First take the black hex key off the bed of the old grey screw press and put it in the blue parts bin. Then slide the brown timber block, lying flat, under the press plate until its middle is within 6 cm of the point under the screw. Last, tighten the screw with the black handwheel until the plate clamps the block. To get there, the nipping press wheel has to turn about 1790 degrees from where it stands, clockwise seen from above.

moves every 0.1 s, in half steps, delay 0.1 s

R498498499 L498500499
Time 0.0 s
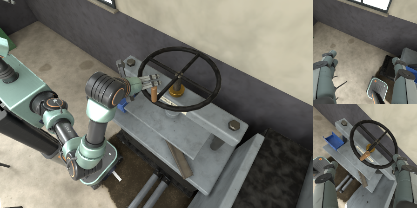C558 R485623348525574563593463506126t500425646i512574647m488574647e438648285 L282625502513577562597504475126t500575645i512426647m488426647e223630433

R498504499e500504500 L498504499
R498514499e500516500 L498514499e500516500
R499530502e502532501 L499530502e500532500
R499544502e512554507 L499544502e498548508
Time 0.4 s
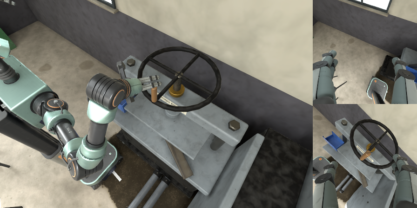C558 R485625348525574563593463506126t500425646i512574647m488574647e438649285 L282626502513577562597504475126t500575645i512426647m488426647e222632433

R499552502e528574519 L499554502e496558514
R498550499e527570518 L498550499e497556512
R498544499e506550506 L500544500e499546502
R498542499e500542500 L498540499e501540498
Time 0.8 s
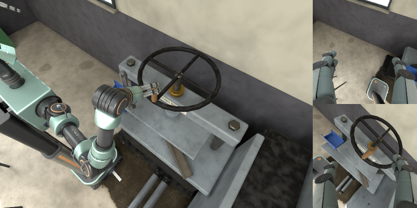C558 R485636348525573563593463506126t500425646i512574647m488574647e443663288 L282638502513577562597504475126t500575645i512426647m488426647e222643436

R497542498e502544501 L497540498e500542500
R497540498e497540498 L497540498e501540498
R498540499e492536493 L498540499e500540496
R497534501e482526487 L497536501e502532492
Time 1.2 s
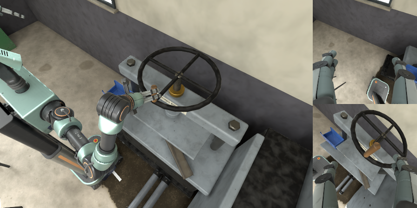C558 R485644348525574563593463506126t500425646i512574647m488574647e443672288 L282646502513577562597504475126t500575645i512426647m488426647e222652436

R497526501e465506477 L498526499e504522481
Re473494482 L498510499e505506484
L497502498
hold
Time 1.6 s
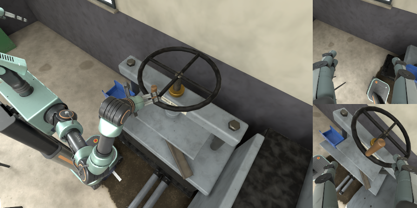C558 R484650348525574563593463506126t500425646i512574647m488574647e437674285 L282651502513577562597504475126t500575645i512426647m488426647e223656433

hold
hold
R526502487504532521500t500503500i500499500m500499500
R553504473510564543500t500509503i500493502m500493502
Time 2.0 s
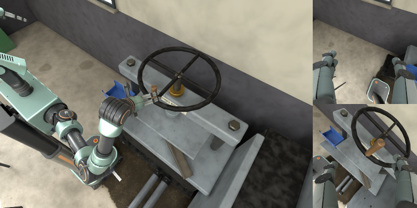C558 R485650348525574563593464504126t500425646i512574647m488574647e438674285 L282651502513577562597504475126t500575645i512426647m488426647e222657433

R572504468513578549500t500503500i500497500m500497500
R581506476514580548500t500507502i500494502m500494502
R593512488517578545500t500517503i500487503m500487503
R607518496523582544500t500501500i500499500m500499500
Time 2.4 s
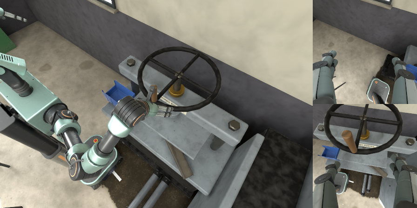C558 R501652342531579554586501449118t500433647i512568648m488568648e433663285 L282651502513577562597504475126t500575645i512426647m488426647e222657433

R615530505528580540500t500507501i500494501m500494501
R620540513531580537500t500493498i500505498m500505498
R619550515535576532500t500492497i500505497m500505497
R613556513538570527500
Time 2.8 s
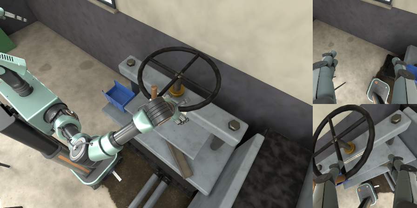C558 R526659343537578550540536415110t500437648i512564649m488564649e437654295 L282651502513577562597504475126t500575645i512426647m488426647e222657433

R608564510541568524500
R605572506543568521500
R602578500547566519500i500501500m500501500
R598582495549562515500
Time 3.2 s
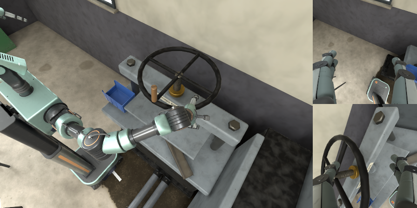C558 R549673345549571551489563423121t500430646i512568646m488568646e445656303 L282651502513577562597504475126t500575645i512426647m488426647e222657433

R590588488550560513500
R583594482553558513500
R576600478557558510500
R567602472559556507500
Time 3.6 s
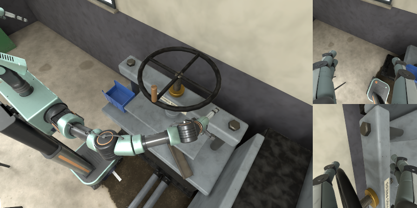C558 R569692343565558550455582464122t500430645i512569646m488569646e452666305 L282651502513577562597504475126t500575645i512426647m488426647e222657433

R554602467556552503500
R544600461554550499500
R531600456548548494500
R519596456541544489500e490598473
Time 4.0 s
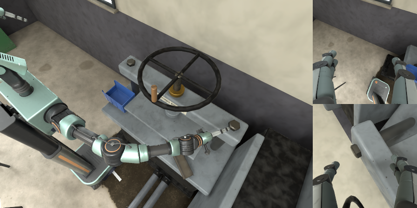C558 R581713335582540542450585517122t500430645i512569646m488569646e454681303 L282651502513577562597504475126t500575645i512426647m488426647e222657433

R509590461536540486500e488586481
R498586464534540485500e490566489
R490584462531540486500e485572491
R481584461534546490500
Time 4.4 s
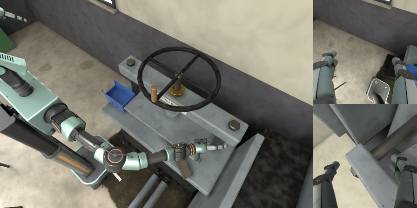C558 R583733326594522524468579552122t500430645i512569646m488569646e452698298 L282651502513577562597504475126t500575645i512426647m488426647e222657433

R477582461539548493500
R471576462544550496500
R466568464548552501500
R465560465550552506500
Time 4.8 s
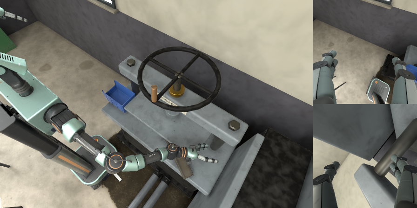C558 R578750317599516495495559580122t500430645i512569646m488569646e448715298 L282651502513577562597504475126t500575645i512426647m488426647e222657433

R466554464548548510500
R467548466545548510500
R464544470543548514500
R463540471544546517500
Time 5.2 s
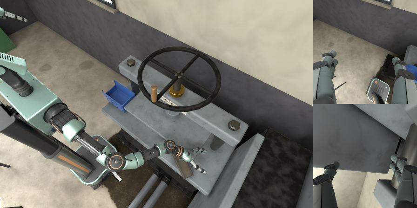C558 R571762309590529467524529593122t500430645i512569646m488569646e446723301 L282651502513577562597504475126t500575645i512426647m488426647e222657433

R463536471543546518500
R461536472542548520500
R459536476542546520500
R459534476540546519500
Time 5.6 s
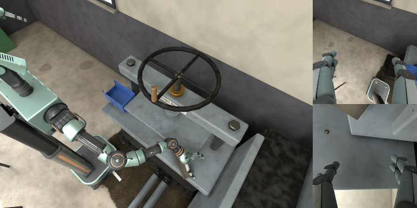C558 R564771304573550454549509587122t500430645i512569646m488569646e448724304 L282651502513577562597504475126t500575645i512426647m488426647e222657433

R457536475540546519500
R455544478542546520500
R457550482543542518500
R464562495544536512500
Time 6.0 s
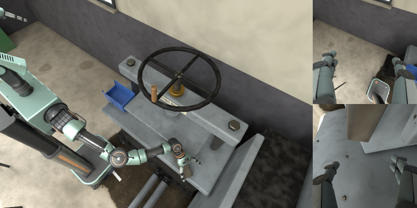C558 R554780299548573452575494566122t500430645i512569646m488569646e450724307 L282651502513577562597504475126t500575645i512426647m488426647e222657433

R474568505540526507500
R486550508527514502500
R495518501
R498500499502500501500
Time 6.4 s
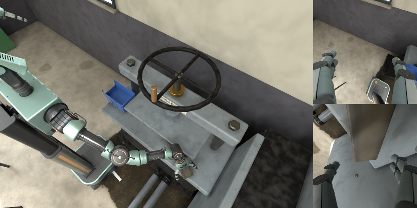C558 R549793300535587466587483547122t500430645i512569646m488569646e451725310 L282651502513577562597504475126t500575645i512426647m488426647e222657433

hold
R497496501500500500500
hold
hold
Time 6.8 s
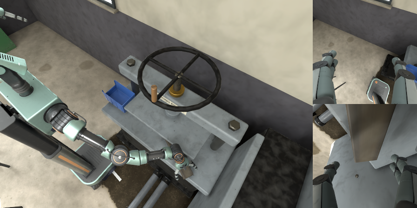C558 R548793300534588466587484546122t500430645i512569646m488569646e451725311 L282651502513577562597504475126t500575645i512426647m488426647e222657433

hold
hold
R498496499
hold
R497496498
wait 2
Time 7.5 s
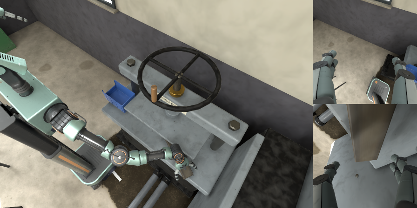C558 R548793299534588466587484547122t500430645i512569646m488569646e451725310 L282651502513577562597504475126t500575645i512426647m488426647e222657433

hold
R502510501t500506500i500494500m500494500
R507522504
R507528509i500495500m500495500
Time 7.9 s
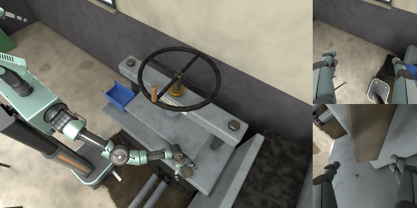C558 R549795299534588466587484547116t500433646i512566647m488566647e451726311 L282651502513577562597504475126t500575645i512426647m488426647e222657433

R505526508499500502500t500503500i500495500m500495500
R502524504i500495500m500495500
R501522503t500502500i500495500m500495500
R498518499t500503500i500495500m500495500
